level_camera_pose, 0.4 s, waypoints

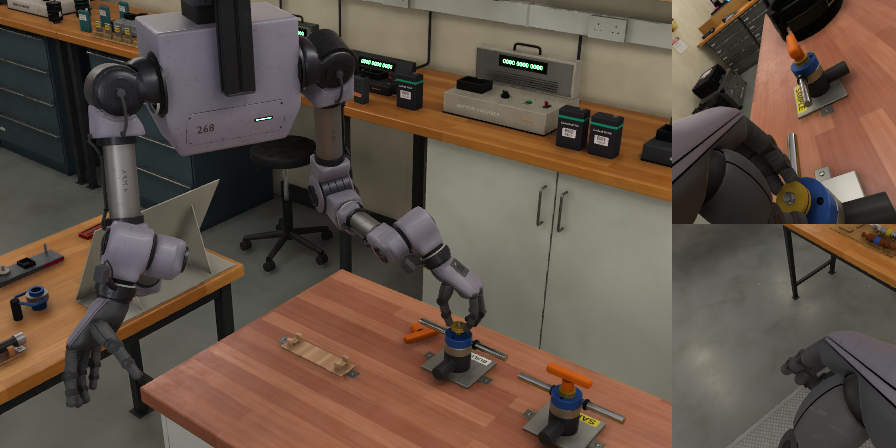R -376 816 1093, 34 73 -60, -89 45 4, 96, tips 15 -12 123, 26 105 124, 5 106 125, -16 106 122, -40 102 103. L 244 987 1523, 1 100 -3, -91 2 42, 23, tips 14 -24 124, 22 -63 126, 5 -62 126, -12 -56 122, -30 -57 109. Base. Camera 2024, -1 44 90, 100 2 0
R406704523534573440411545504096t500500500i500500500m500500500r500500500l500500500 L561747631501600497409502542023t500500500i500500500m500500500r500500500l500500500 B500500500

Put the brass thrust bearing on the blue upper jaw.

L561750631500600499409501542009t501487497i499508498m500505498l500499500
